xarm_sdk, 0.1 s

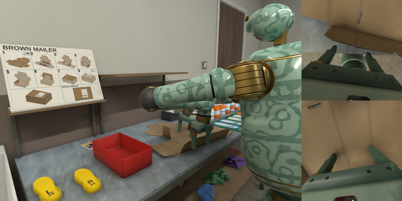R 590 -26 16, 0 14 -99, 100 0 0, 100. L 343 111 59, 10 -1 -99, 0 -100 1, 88. Base. Camera -213 759 422, 83 -54 -17, -55 -84 -2
right.set_servo_cartesian([589.8, -26.4, 16.0, -180.0, -7.9, 89.8])
right.set_gripper_position(769)
left.set_servo_cartesian([343.3, 110.9, 58.6, 179.7, -5.8, 0.0])
left.set_gripper_position(682)
base.move(0.0, 0.0, 0.0)

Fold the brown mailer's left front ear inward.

right.set_servo_cartesian([588.6, -26.7, 7.1, -179.5, -8.0, 89.8])
right.set_gripper_position(772)
left.set_servo_cartesian([361.6, 110.0, 30.2, 179.3, -8.7, -4.4])
base.move(0.0, -0.1, 0.0)
